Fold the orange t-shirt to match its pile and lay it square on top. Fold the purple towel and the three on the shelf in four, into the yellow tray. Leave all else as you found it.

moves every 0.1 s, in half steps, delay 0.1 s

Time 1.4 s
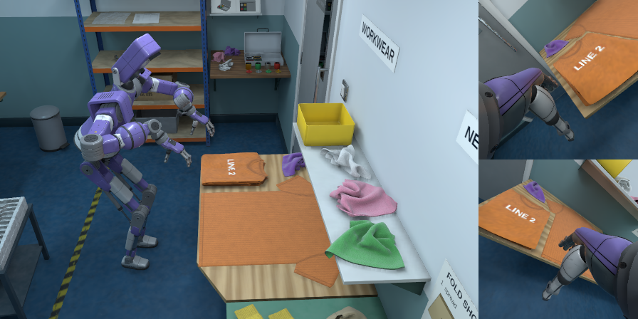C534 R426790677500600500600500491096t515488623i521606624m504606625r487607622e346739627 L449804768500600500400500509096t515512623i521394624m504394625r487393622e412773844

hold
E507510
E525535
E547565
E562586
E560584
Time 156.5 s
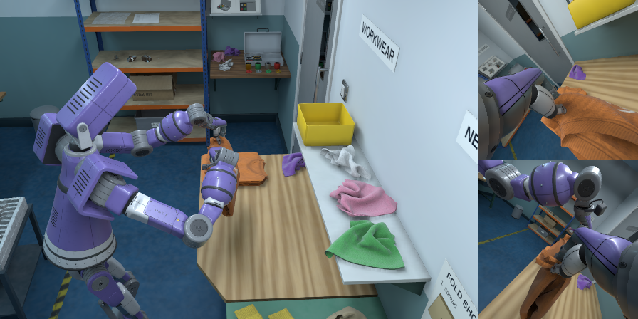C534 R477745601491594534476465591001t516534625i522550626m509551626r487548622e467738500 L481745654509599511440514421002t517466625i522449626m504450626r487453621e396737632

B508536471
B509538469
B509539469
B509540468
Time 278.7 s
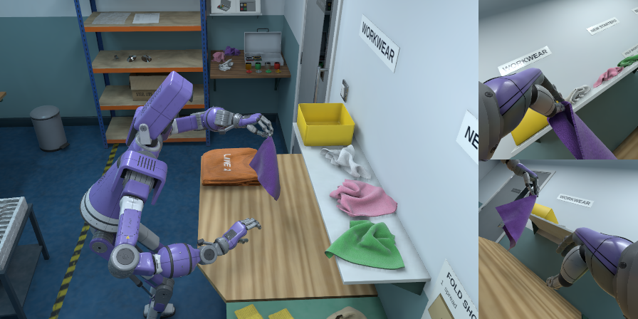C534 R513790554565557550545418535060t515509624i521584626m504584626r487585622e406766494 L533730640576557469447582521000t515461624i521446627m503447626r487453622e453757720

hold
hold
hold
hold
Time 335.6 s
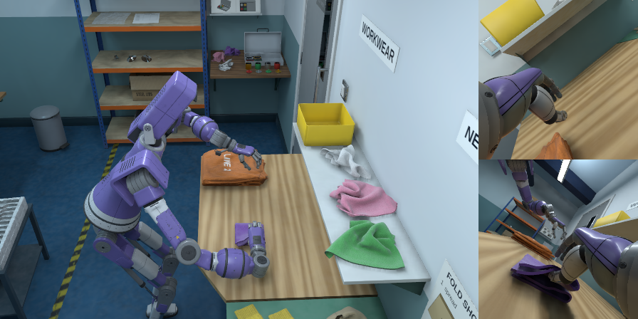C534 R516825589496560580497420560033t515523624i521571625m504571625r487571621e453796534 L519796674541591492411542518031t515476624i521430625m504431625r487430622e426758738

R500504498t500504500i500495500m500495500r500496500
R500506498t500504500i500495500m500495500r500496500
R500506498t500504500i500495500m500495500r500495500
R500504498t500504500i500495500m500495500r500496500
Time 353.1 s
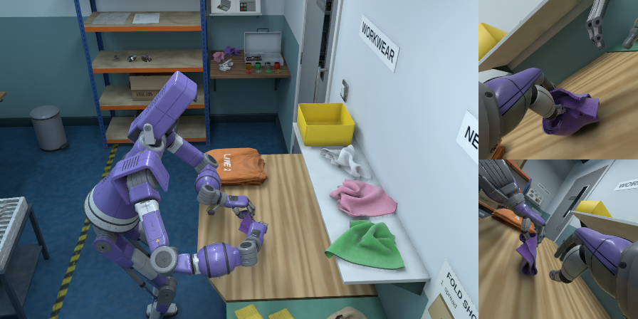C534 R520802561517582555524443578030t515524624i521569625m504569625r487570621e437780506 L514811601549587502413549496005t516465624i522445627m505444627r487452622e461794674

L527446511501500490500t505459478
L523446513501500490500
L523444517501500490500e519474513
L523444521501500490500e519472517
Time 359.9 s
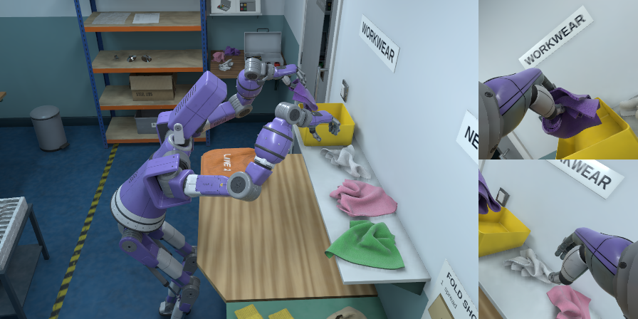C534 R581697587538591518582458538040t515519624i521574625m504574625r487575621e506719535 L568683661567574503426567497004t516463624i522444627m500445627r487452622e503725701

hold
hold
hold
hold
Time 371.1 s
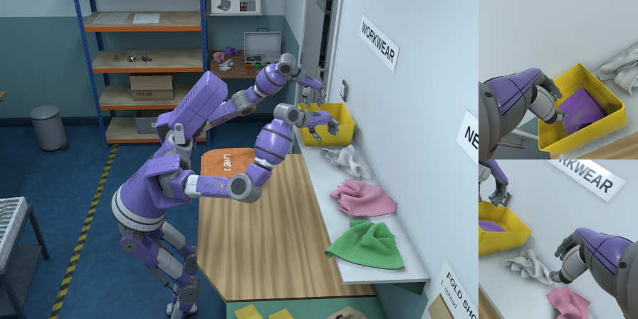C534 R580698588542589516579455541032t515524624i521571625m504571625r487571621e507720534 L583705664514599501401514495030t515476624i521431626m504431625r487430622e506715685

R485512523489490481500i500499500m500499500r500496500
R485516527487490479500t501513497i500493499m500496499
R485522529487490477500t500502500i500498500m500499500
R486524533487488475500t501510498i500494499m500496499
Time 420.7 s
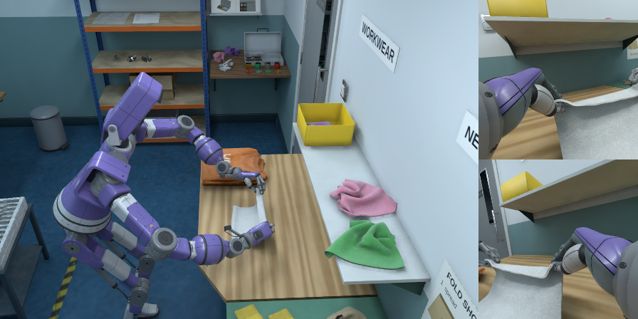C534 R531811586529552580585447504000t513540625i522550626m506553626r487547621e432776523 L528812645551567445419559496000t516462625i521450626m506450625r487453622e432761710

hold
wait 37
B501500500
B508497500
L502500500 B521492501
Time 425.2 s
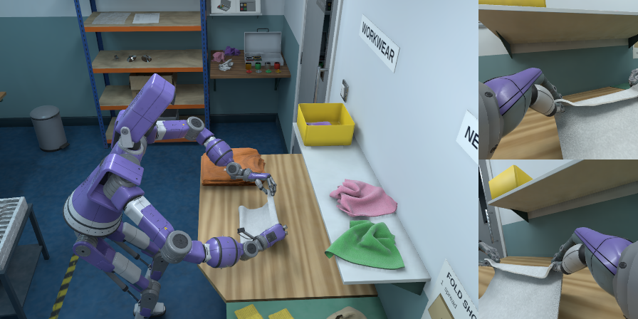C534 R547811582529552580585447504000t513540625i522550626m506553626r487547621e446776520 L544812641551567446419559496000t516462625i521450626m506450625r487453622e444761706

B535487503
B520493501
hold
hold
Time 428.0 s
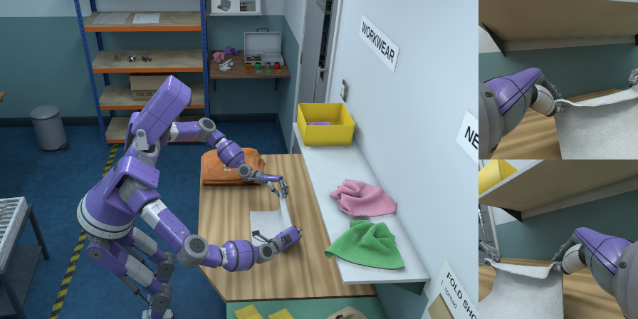C534 R558811579528552580585447505000t513540625i522550626m506553626r487547621e460776514 L554812638552567447419559495000t516462625i521450626m506450625r487453622e458760703

R468500496498502498500 L468498498506498500500
R464500498498502498500 L464498498506496500500
R460500496496502498500 L460500498506496500500
R458502498496502498500 L458500496506496500500
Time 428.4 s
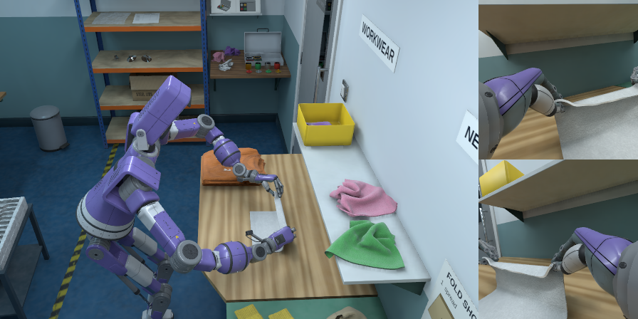C534 R553811579530553579584446505000t513540625i522550626m506553626r487547621e454778509 L549811638553569450419559496000t516462625i521450626m506450625r487453622e457757706

R458508498498502496500 L458506498506496498500
R458514498498502494500 L458512498506496496500
R456522497496502494500 L456522495506496496500
R458526498496502494500 L456526495506496496500
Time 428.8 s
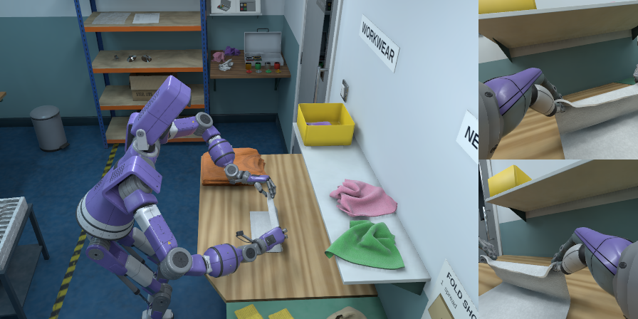C534 R543812578533554577582444504000t513540625i522550626m506553626r487547621e445783505 L539812638555570455420560496000t516462625i521450626m506450625r487453622e454756709

R458530496496504494500 L458530496506496496500
R462528498496504494500 L462530498506496496500e494518500
R466530498496502494500 L466530498506496496500e498516496
R468530498498500494500 L468530498506496496500e498516496
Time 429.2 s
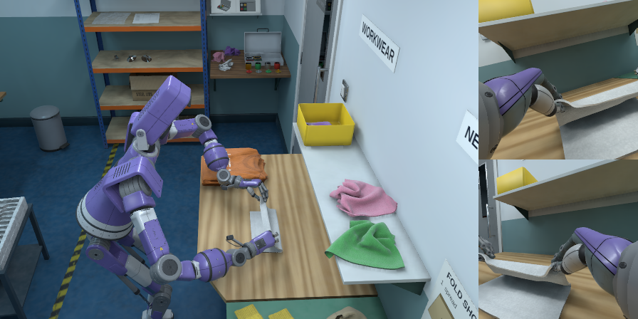C534 R535818577537555575580440504000t513541625i522550626m506553626r487547621e436789505 L531818637559571460422562496000t516462625i521450626m506450625r487453622e452759709

R472530496498502494500 L472528496506496496500
R476528499498502494500 L474530498506496498500
R480528499498502494500 L478528499506496498500
R484526497 L482526499504496498500
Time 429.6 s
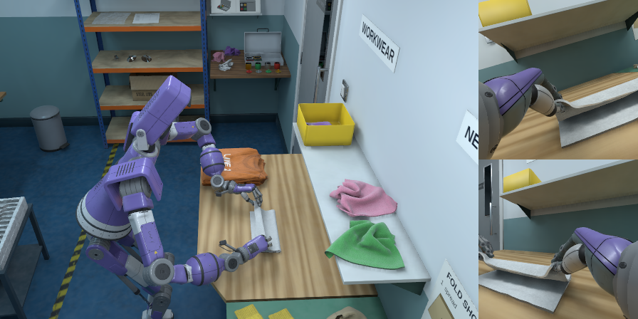C534 R529824577541554574577437504000t513541625i522550626m506553626r487547621e429795506 L525824637561571465424564496000t516462625i521450626m506450625r487453622e452763708

R486522497498500496500 L488522499504496498500
R488518497 L490518499
hold
R498504500500502500500 L498504502
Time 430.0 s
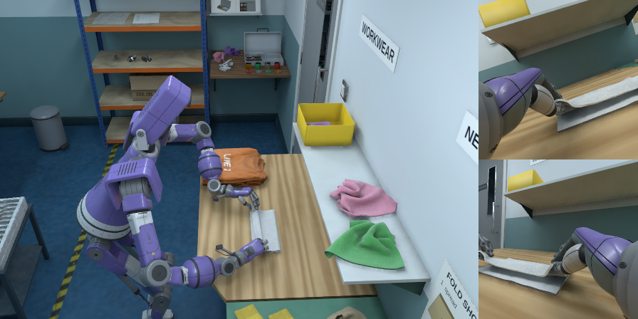C534 R526829577542553573575434504000t513541625i522550626m506553626r487547621e426798508 L522829636563571469424565496000t516462625i521450626m506450625r487453622e452767707

hold
hold
hold
hold
R498504498 L498502500
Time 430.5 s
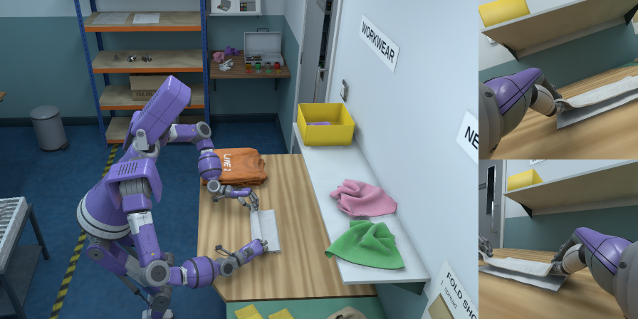C534 R526829577543553573575434504000t513541625i522550626m506553626r487547621e425798509 L521830636563571469424565496000t516462625i521450626m506450625r487453622e452767707

R494508498 L496504500
R492510500 L494508500
R492508500 L496508502
hold
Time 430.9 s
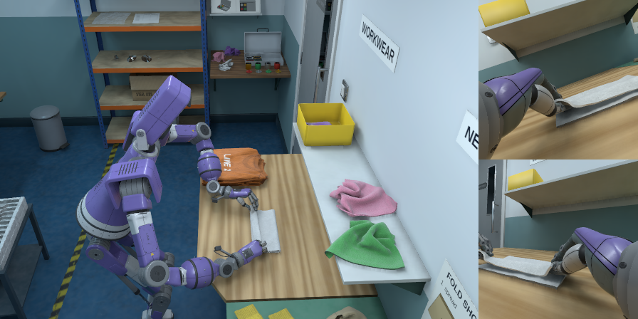C534 R524831577543553573575434504000t513541625i522550626m506553626r487547622e424799509 L521831636563571469424565496000t516462625i521450626m506450625r487453622e451768706

hold
R500500498
hold
Rt508542476i496475487 Lt505458476
R500498498t506530485i497485493m499492495r500506501 L498498500t503469485i498517492m498505496r500495500
R500496498t503505496i499505500m498506498r500511500 L500496500t501494496i500497499m499491499r500489500
R500496500t502486500i499517500m498515499r499519500 L500496502t500512500i500484501m498481501r499477502
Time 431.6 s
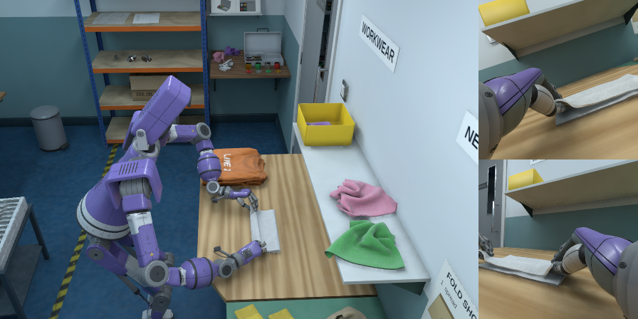C534 R524831577543553573575434504000t513540625i524550626m506553626r487548622e424799509 L520831636563571469424565496000t515462625i521449626m506450625r487452622e451768706

R500496500t501482500i496516500m499515500r501513500 L500496500t499516500i500482500m499482501r500483500
R500496500t501480501i497517499m500511501r501510500 L500496500t499517501i499483499r500489499
R500496500t500492500i498507499m500504500r501506500 L500494500t500507500i500493499
R500496500t500499500i499502500m500501500 L500496500t500501500i500499500m500499500
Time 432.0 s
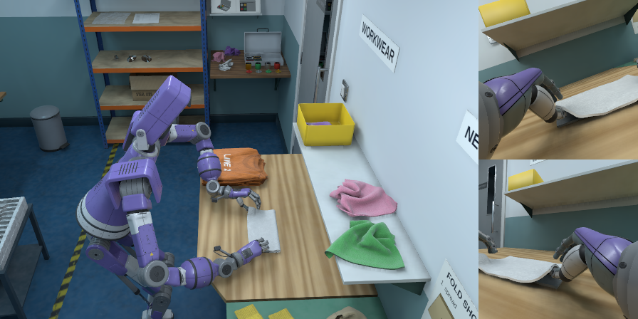C534 R524830577543554573575434504028t515525624i522567626m504569625r488566622e424799509 L521830637563571469424565496029t515475624i521431626m504431625r487431622e451768707

R500496500 L500496498m500501500
R502496502 L500496498t500499500m500501500
R502496502 Li500501500
R500496500 L500496500
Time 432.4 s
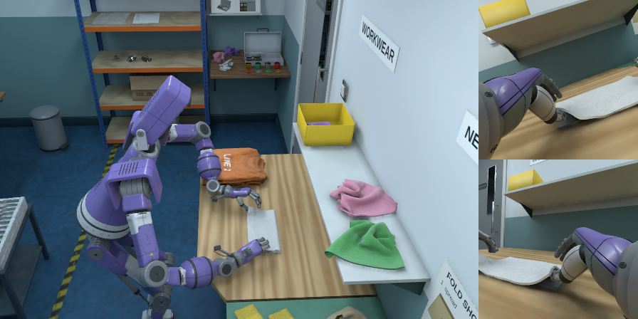C534 R524829577543554573575434504031t515524624i521570626m504570625r488570622e424798508 L521829636563571469424565496031t515476624i521430626m504431625r487430621e451767707

R500496500 L500496500
hold
hold
hold
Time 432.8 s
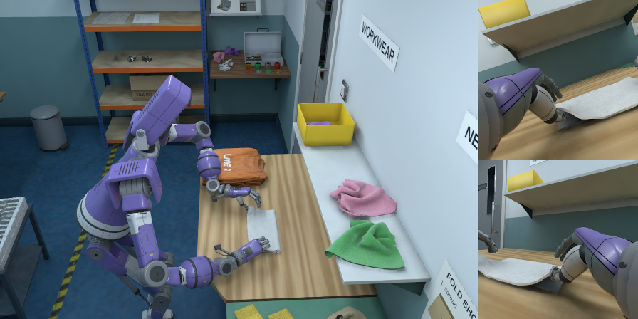C534 R524829577543553573575434504031t515524624i521570626m504570625r488570622e424798508 L521829637563571469424565496030t515476624i521431626m504431625r487430622e451767707

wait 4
Rt500506500i500494500m500495500r500495500 L498502500t500495500i500506500m500505500r500505500
R498502500
R498504500i500494500m500495500r500495500 L500504500t500495500i500506500m500506500r500505500
Rt500504500i500494500m500495500r500495500 Lt500496500i500506500m500506500r500505500
R500502502t500504500i500494500m500495500r500495500 L500504500t500496500i500506500m500506500r500505500
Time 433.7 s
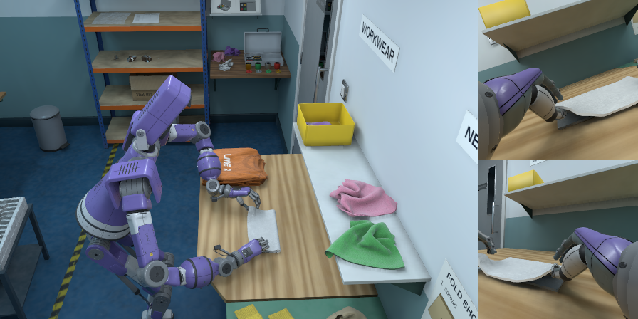C534 R524829577543553573575434504019t515529624i521563626m504564625r488564622e424798508 L520829637563571469424565496019t515471624i521437626m504437626r487435622e451767707

R500502502t499504500i500494500m500495500r500494500 Lt500496500i500507500m500506500r500505500
R500504502t499504500i500494500m500494500r500494500 L498502500t500496500i500507500m500506500r500505500
R500504500t500504500i500494500m500494500r500494500 L500502500t500496500i500507500m500506500r500505500
Rt500505500i500493500m500494500r500494500 L500504500t500495500i500507499m500506500r500505500
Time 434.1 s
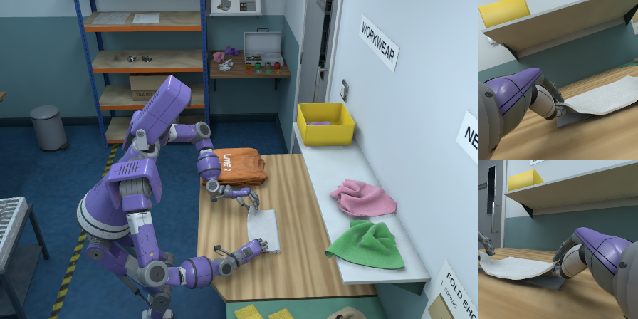C534 R524830577543553573575434504007t515534624i521556626m504557626r488557622e424799509 L520830637563571469424565496006t515466624i521445626m504444626r487442622e451768707

R500502500t500505500i500493499m500494500r500494500 Lt500495500i500507498m500506499r501505500e504498496
Rt500505500i500493498m500494500r500494500 L498502500t500494499m500506499r501505500
R500504502t500507499m500494499r500494499 L500502500t500496499i500503499m500503499r500506500
Rt500505499i500496499m500498499 Lt501482493i498512495m501505497r500506500
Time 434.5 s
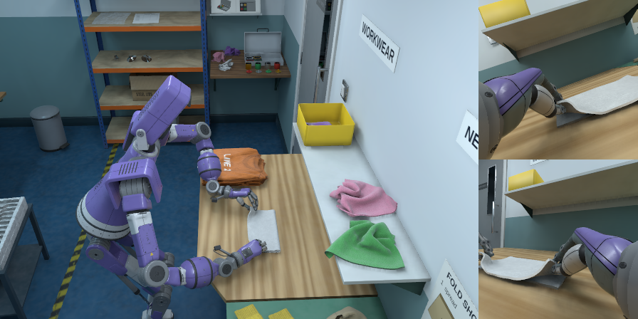C534 R524830577543553573575434504000t515536626i521552626m504550626r488550622e424799509 L520830636563571469424565496001t515465625i522449626m504450626r488448622e451767707

Rt502521493i499487495m501494497 Lt504467485i497521491m501509495
Rt504535483i497478490m501490494 Lt506457476i497527486m501513492
Rt506544474i496473485m501487492
Rt506544475m502487493 Lm501511493
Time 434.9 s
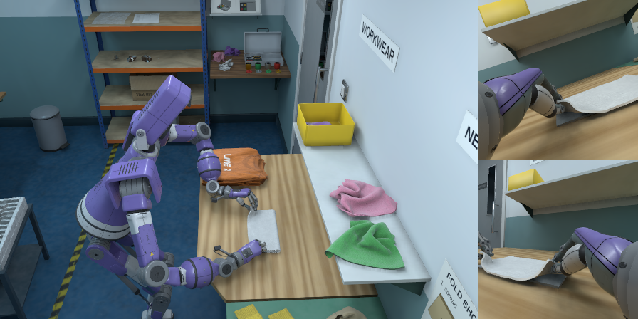C534 R524831577543553573575434504000t515539625i522550626m503548625r488547621e424799509 L520830636563571469424565496000t515463624i521449626m505451625r488453622e451768707

R500498500i495473485m502488493 L500498502
R504490500 L504492502i497527486
R508482498 L508482500
R514474501 L514474499
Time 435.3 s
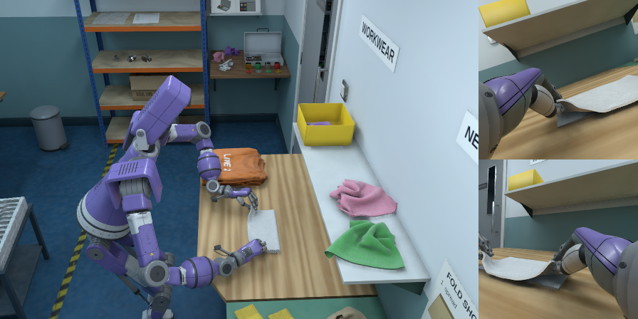C534 R525829577543553573575434504000t515540625i522551626m504549625r488547621e424799509 L521829637563571469424565496000t515462624i521449626m504452625r488453622e451767707

R516470501 L518470501
R522464501 L522464501
R526466502 L526464502
R530466502 L530466502e510476501
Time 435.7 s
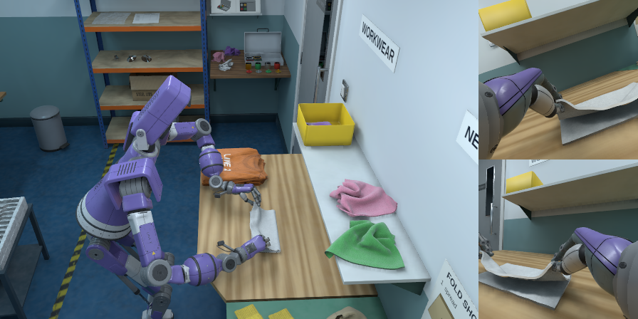C534 R528823577543553573575434504000t515540625i522551626m504549625r488547621e427796507 L525823637563571469424565496000t515462624i521449626m504452625r488453622e452764708

R532466502 L534466502e512474499
R534468502 L534468502e512478497
R536470502 L534470502
R534476500 L534476502
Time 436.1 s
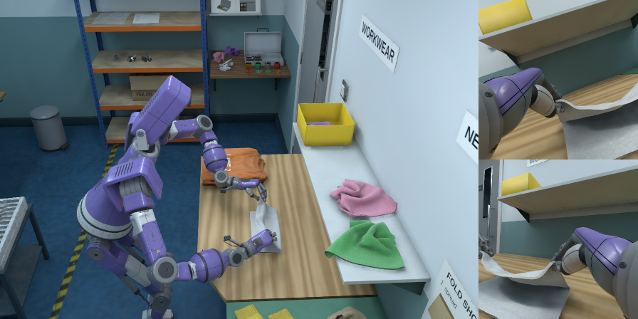C534 R534817578543553573575434504000t515540625i522551626m504549625r488547621e433793507 L531817637563571469424565496000t515462624i521449626m504452625r488453622e454759708

R532480500 L532480502
R528484502 L528484502
R522488501 L522488501
R514492501 L514494501
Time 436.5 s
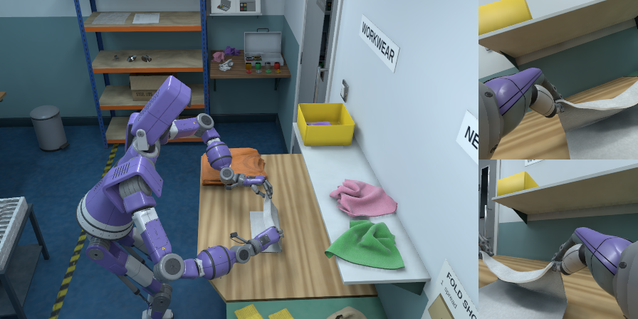C534 R542812578543553573575434504000t515540625i522551626m504549625r488547621e439790507 L538812637563571469424565496000t514462624i521449626m504452625r488453622e456756707

hold
R500500500 L500500500
Lm501512493
hold
hold
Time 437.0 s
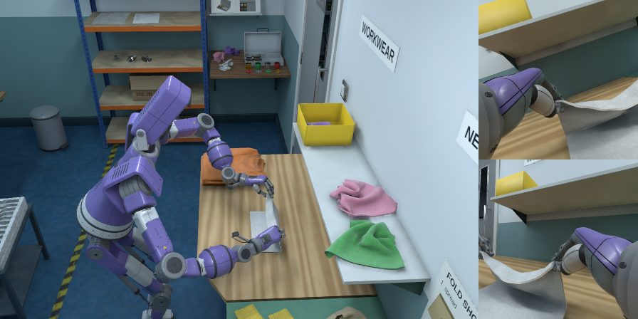C534 R543812578543553573575434504000t515540625i522551626m504549625r488547621e441789507 L539812637563571469424565496000t514462624i521449626m504451625r488453622e456756707

hold
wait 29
R504506498 L504506502
R508514496 L510512505
R510520497 L512516507
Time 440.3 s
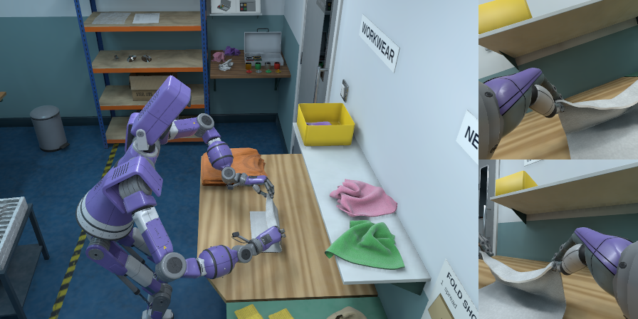C534 R543812578543553573575434504000t515540625i522551626m504549625r488547621e441789507 L539812638563571469424565496000t515461624i521449626m505451625r488453622e456756706

R510520497 L508518506
R506520496 L500516504
R500520496 L494516502
R488518495 L482514501
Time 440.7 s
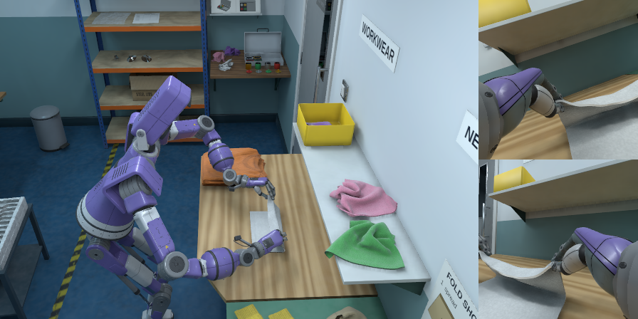C534 R545816577543553573575434504000t515540625i522551626m504549625r488547621e443790509 L541816639563571469424565496000t515461624i521449626m505451625r488453622e456758706

R476516497 L470516500
R466514496 L464516500e492506506
R462516496 L464518500
R466518496 L468518500
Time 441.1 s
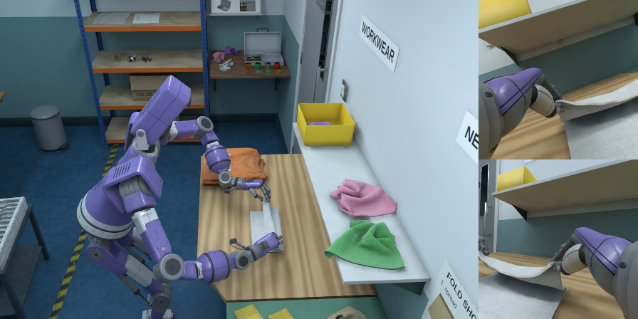C534 R541820576543554573575434504000t515540625i522551626m504549625r488547621e439792509 L535819639563571469424565496000t515461624i521449626m505451625r488453622e455760707

R468522498 L470524498
R472522500 L474522498
R476524499 L474524498
R478522499 L478522499
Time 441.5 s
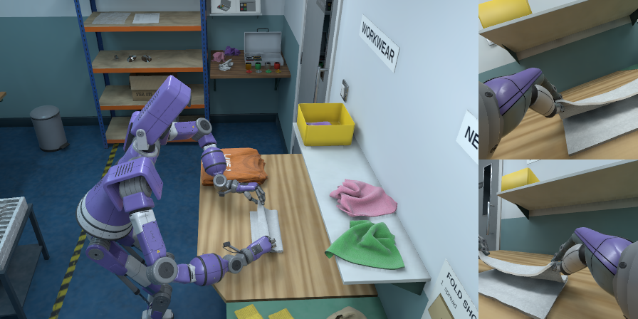C534 R533824576543554573575434504000t515540625i522551626m504549625r488547621e433794508 L528824639563571469424565496000t515461624i521449626m505451625r488453622e453763708

R480522499 L480524499
R484520501 L486522499
R486518499 L488522499
R488516499 L490516499
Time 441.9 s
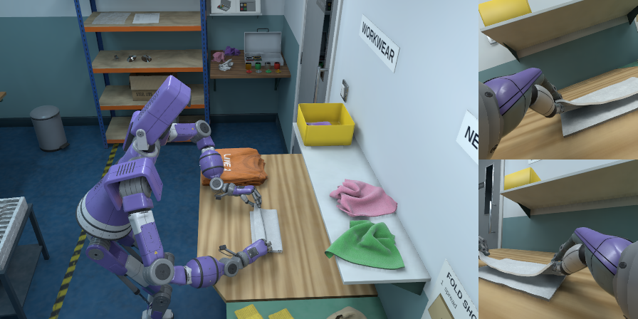C534 R529829576543553573575434504000t515540625i522551626m504549625r488547621e429797509 L525828639563571469424565496000t515461624i521449626m505451625r488453622e451766707

R492514500 L492514500
R496508500 L496508500
hold
hold
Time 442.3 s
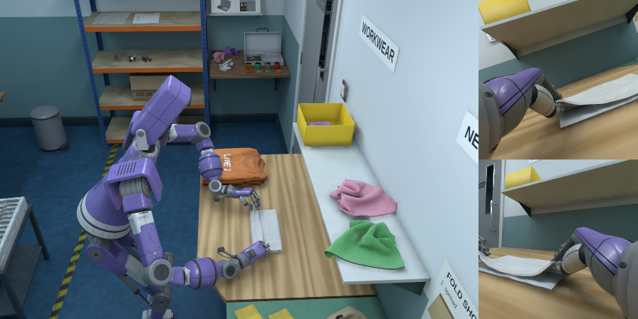C534 R528831576543553573575434504000t515540625i522551626m504549625r488547621e428798509 L523831639563571469424565496000t515461624i521449626m505451625r488453622e451768707

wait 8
R500498500t506541476i495472485 Lt506460478
Rt504531484i497481491m501494496r499505501 L500498500t504470485i498519491m499505496r499495500
R500496500t501507495i498500498m500508499r499515502 L500496500t502493496i499500498m499491499r499486501
Rt500487500i499513500m500519501r499519502 Lt501511500i500485500m499480501r500483500
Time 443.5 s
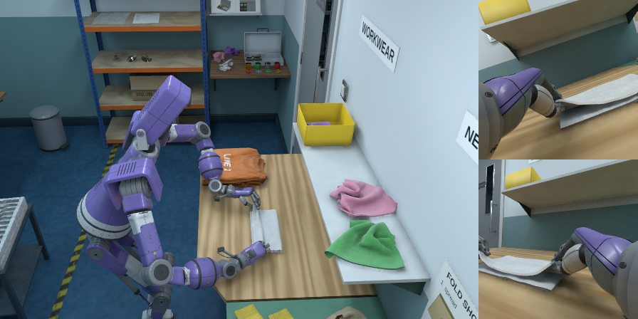C534 R528831576543553573575434504000t515540625i521552626m504549625r487549622e428798509 L523830639563571469424565496000t514461624i521448626m504450625r487450622e451768707

R502498500t501483500i500513498m500516500r501513500 L500498500t501516501i500482500m500483500r500482500
R502498500t501481501i500517499m500514500r501508498 L500496500t501517501i500483499m500487500
R500496500t500492500i500509500m500506500r501506499 Lt500508501i500493499m500496500e506494498
R500496500t500499500i500503500m500503500 L500496500t500502500i500499499
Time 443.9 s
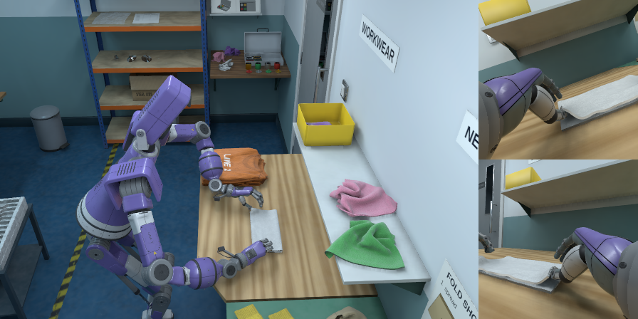C534 R528830576543553573575434504030t515524624i521569625m504569625r488566622e428797509 L523830639563571469424565496031t515476624i521430625m504430625r487431622e451767707

Ri500499500r500502500 Lt500499500i500502500
R500496500i500499500 L502496500
R500496500
L502496500
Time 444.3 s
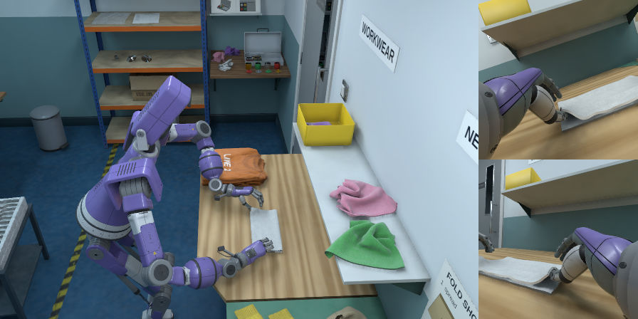C534 R528829576543553573575434504030t515524624i521569625m504570625r488570622e428797508 L523829639563571469424565496031t515476624i521431625m504430625r487430622e452766707

L500498500
hold
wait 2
L498500500
R498498498 L496500502
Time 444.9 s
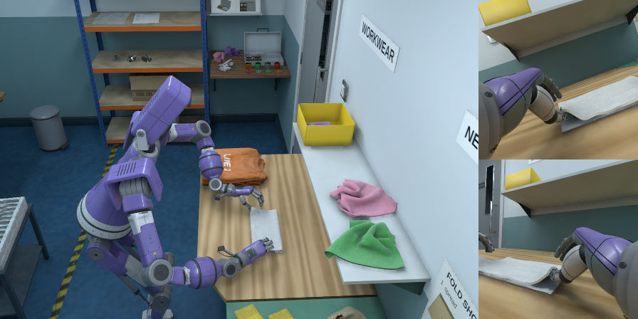C534 R528829576543553573575434504030t515524624i521569625m504570625r488570622e428797508 L524829639563571469424565496030t515476624i521431625m504430625r487430622e451766707

R498498494 L496500504
R498500492 L496500504
R498502494 L496500504
R496502494 L496500506
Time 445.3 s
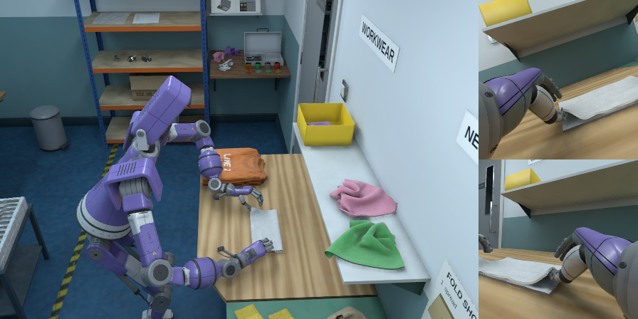C534 R528829574543553573575434504030t515524624i521569625m504570625r488570622e427797508 L523829639563571469424565496030t515476624i521431625m504430625r487430622e451766708

R496500492 L494500506
R496498492 L494500506
R496498492 L494500506
R494500494 L494500506
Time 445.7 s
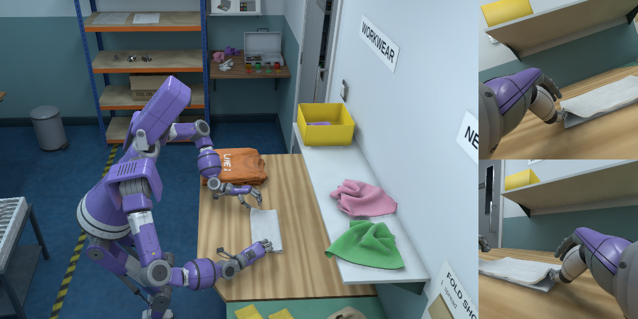C534 R527829573543554573575434504030t515524624i521569625m504570625r488570622e427796507 L522829640563571469424565496030t515476624i521431625m504430625r487430622e450766709

R494500492 L492500506
R494498492 L492498508
R494498492 L492498508
R492498492 L492498508
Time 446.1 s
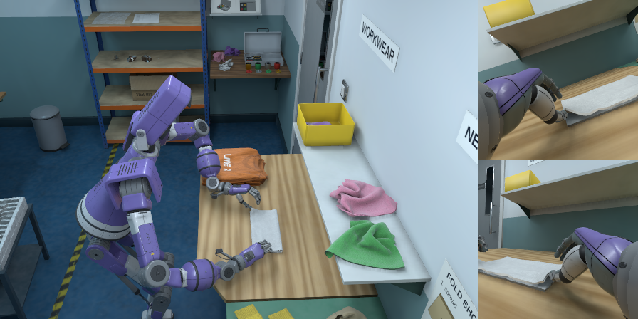C534 R526829571543553573575434504030t515524624i521569625m504570625r488570622e426795506 L520828642563571469424565496030t515476624i521431625m504430625r487430622e449765710

R490498491 L492500508
R490498491 L491498510
R492498494 L491498510
R492498494500498500500 L491498510
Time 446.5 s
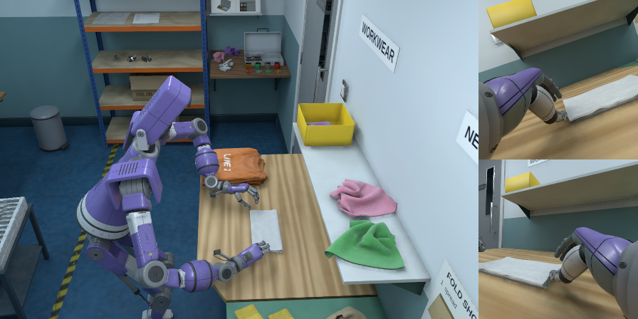C534 R524828569543553573575434504030t515524624i521569625m504570625r488570622e424795504 L518828643563571469424565496030t515476624i521431625m504430625r487430622e447765712

R490498493496496500500 L491498510
R490494493492490500500 L491496512
R490486495488482501500 L491490512
R490478493482476503500 L489486513
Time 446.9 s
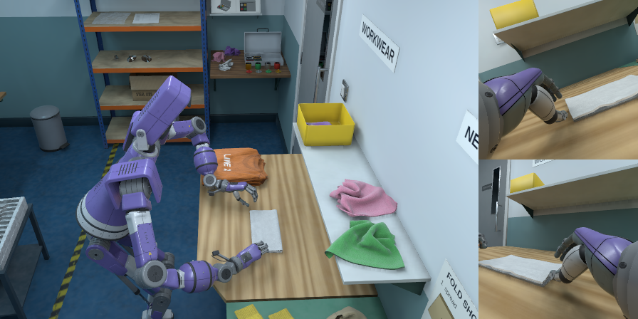C534 R522827568539556573575435510030t515524624i521569625m504570625r488570622e424792501 L516827646563571469424565496030t515476624i521431625m504430625r487430622e445764714

R488470493478474503500 L489480513
R488466495478472503500 L489478515
R488462495478472503500 L491474514
R488464495478472503500 L491474514e487480513
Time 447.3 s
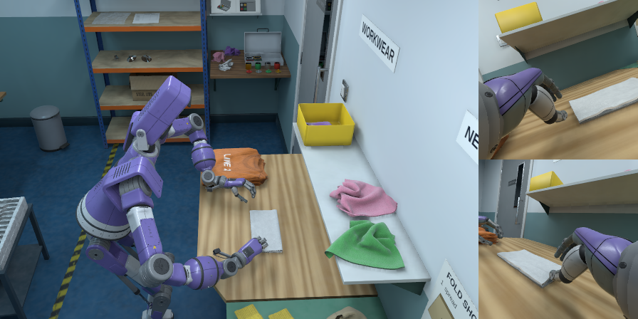C534 R519822567525567569572439533030t515524624i521569625m504570625r488570622e431777494 L514823649563571469424565496030t515476624i521431625m504430625r487430622e441761717

R486468497478472501500 L495474510
R486474499478474501500 L498478508
R486478503478476499500 L498480506500502500500
R488480507478478497500 L500482506498502502500
